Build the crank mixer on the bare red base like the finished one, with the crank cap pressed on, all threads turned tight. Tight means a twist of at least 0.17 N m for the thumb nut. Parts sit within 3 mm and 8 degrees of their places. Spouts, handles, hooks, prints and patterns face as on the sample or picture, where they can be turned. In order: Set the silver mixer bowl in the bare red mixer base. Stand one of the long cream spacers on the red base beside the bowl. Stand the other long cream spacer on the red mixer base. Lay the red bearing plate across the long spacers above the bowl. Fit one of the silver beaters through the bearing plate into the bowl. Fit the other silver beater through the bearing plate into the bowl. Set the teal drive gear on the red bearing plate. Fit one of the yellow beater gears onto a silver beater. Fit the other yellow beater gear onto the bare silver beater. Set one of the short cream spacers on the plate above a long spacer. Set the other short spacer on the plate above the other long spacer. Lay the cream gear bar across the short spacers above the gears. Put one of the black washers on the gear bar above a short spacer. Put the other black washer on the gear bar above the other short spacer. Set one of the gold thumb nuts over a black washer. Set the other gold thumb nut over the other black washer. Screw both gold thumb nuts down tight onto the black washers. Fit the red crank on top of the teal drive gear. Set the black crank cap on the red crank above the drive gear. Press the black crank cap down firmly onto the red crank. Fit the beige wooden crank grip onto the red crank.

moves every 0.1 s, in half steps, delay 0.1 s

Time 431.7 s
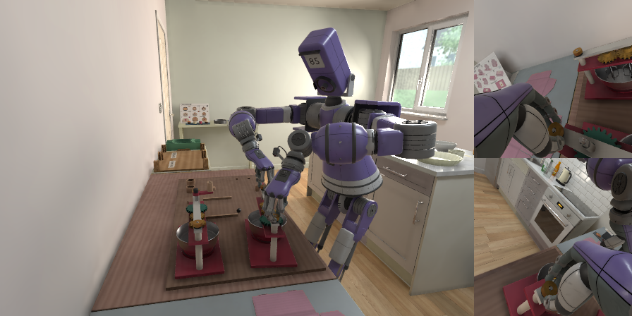C515 R527588476500600500562500422018t513529624i524563626m507562625r490541558e512535567 L529588419500600500564500577019t516470624i524437625m506436624r490459558e618532418

R502498501502544501500 L501500498500544500500t498487496i499506498m500506498r500499499
R504498502502572501500e495446533 L503500499502572501500t498486496r500499499
R504498502500582500500 L504498497502582501500r499499499
R504498502498578499500 L504498497502578501500
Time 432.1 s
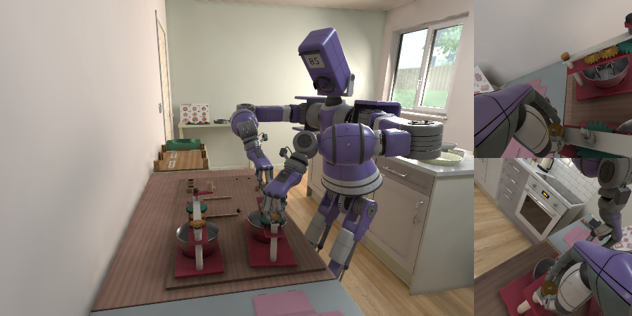C515 R526588476500600501533501406018t514529624i524563626m507562625r490542556e511527571 L529588419500600500585500552019t516470624i524437625m506436625r490458556e625533417

R506500501498576499500e504462502 L501500498500578500500e520496501
R506500501500578500500e503486495 L501500498499578502500
R504498500500568500500 L501498498501568503500
R505498498497538501500t508515496m499491497r500501500 L501498498501538503500
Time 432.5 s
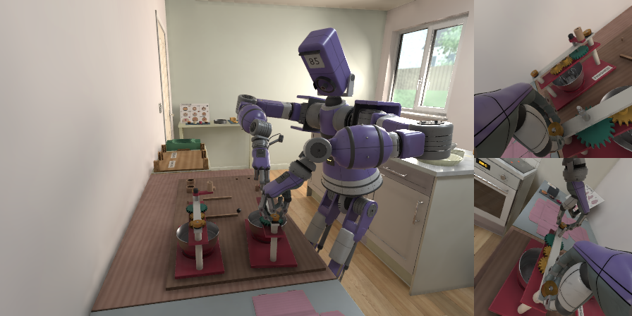C515 R527588477500600501480501402018t512530624i524563626m507563625r490542556e512522571 L529588419500600499600500501019t518470624i524436625m506436625r489457556e627532417

Lt494487496i499508498
L499498502t497490497i499508498m500504498
Rt510516495 Lt499489496m500505498
Rt506509498i499495499m500495498 Lt500494498i499505499m500503499
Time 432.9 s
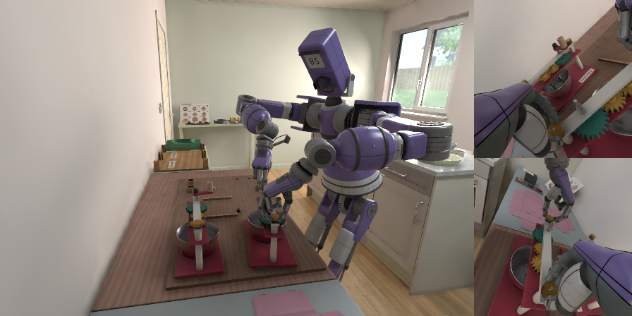C515 R527588477500600500470500405018t512529624i524562626m506562626r490543556e512523570 L529588419500600500600500490019t514470624i524435625m506437624r489457556e627533417

R503498499500498500500t501501500i500499500m500499500 L502498501500498500500t500499500i500501500m500500501
R503498499500496500500t500499500i500501500m500501500 L502498501500496500500t501500500i500499500m500499500
Rt500499500i500502500m500502500 Lt500501500i500498500m500498500
R503500499500486500500t501498500i500502500m500502500 L502500501500486500500t500502500i500498500m500498500
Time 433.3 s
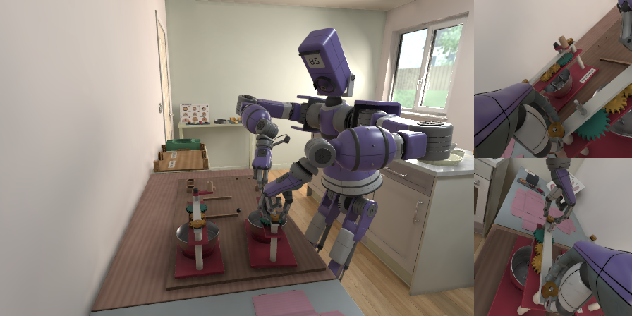C515 R527588476500600500471500404022t510527624i524564626m507564626r490543556e512523570 L529588419500600500600500492022t514471624i524434625m506435625r489457556e627533417

R502500501500460500500t501498500i500503500m500503500 L502500501501460498500t500502500i500497500m500497500
R499500502500450500500t502495500i500506500m500506500r500498503 L500500500500450500500t500503500i500497500m500496500
R498498499500468500500t503496500m500505499r500497506 L497500501500468500500i500499500m500498500
Rt503499500r500497507 Lt501503500m500498500r500501503
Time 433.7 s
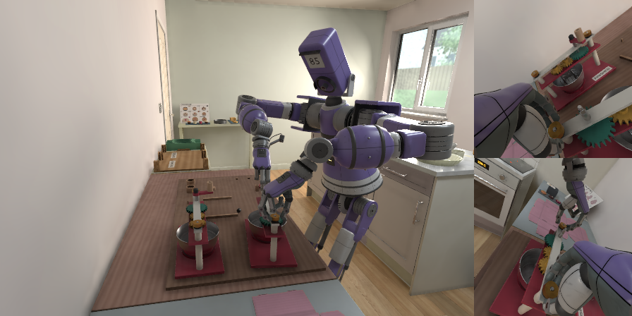C515 R527588477500600500496500400032t513523624i524569626m507570626r490541559e511523572 L529588419500600500598500517028t514474624i524431625m506432625r489457556e628532417

R501500498500498500500r500499506 L500500500500498500500i500499500r501502506
Rr500500504 Li500499500r501502508
hold
Rt501505500i500493499m500495500 Lt500496500i500505500m501504500r500500505
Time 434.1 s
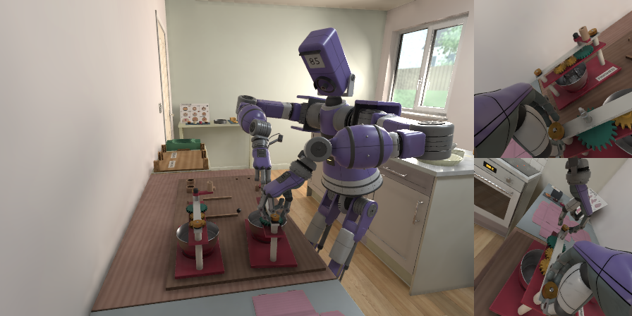C515 R527588476500600500497500400032t514523624i524570626m507571625r490540565e511523572 L529588419500600500598500518031t515476624i524430625m506431625r490460564e628532417

Rr500500501
Rt500504500i499494500m500495500 Lt500496500i500505500m500505500
Rt500499500i499495500m500495500 Lt500497500i500505500m500505500
Ri499500500m500495500 Lt500501500i500506500m500505500
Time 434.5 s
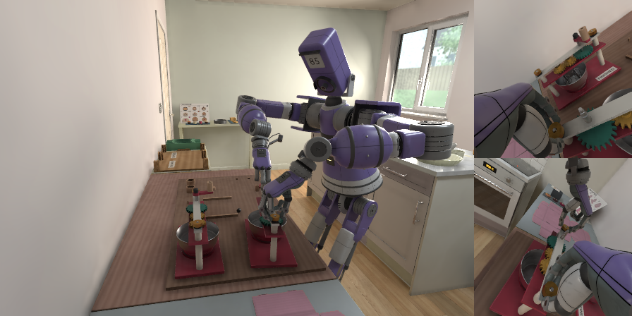C515 R527588476500600500497500400022t515526624i524563626m507565625r490540566e511523572 L529588419500600500598500518022t515472624i524435626m506435626r490459566e628532417

R499500502t500501500i500498500m499500500 Lt500497499i499502499m500502499r500500499
R499500502t501511498i499494498m499497498r500500499 L502502501t501486496i498506497m499505497r500500497
Rt502519495i499490497m500493497r500500497 Lt502476492i498510496m499509495
Rt502515496i499491497 Lt503476492i498512496m499511495r500500497
